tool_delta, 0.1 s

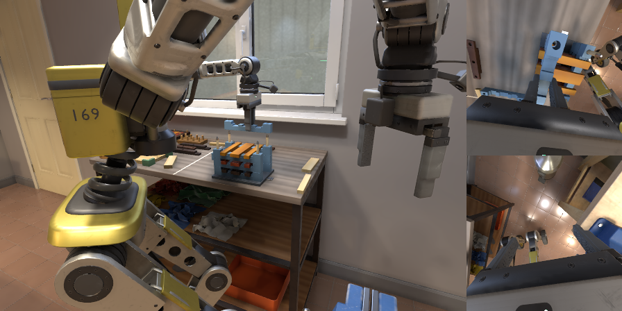R 235 171 389, 0 100 0, 21 0 -98, 110. L 52 228 973, 0 100 0, -45 0 -89, 21. Base. Camera 402, -1 33 94, 100 4 0

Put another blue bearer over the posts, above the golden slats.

R500500500 L499501514500500500479 B500500500
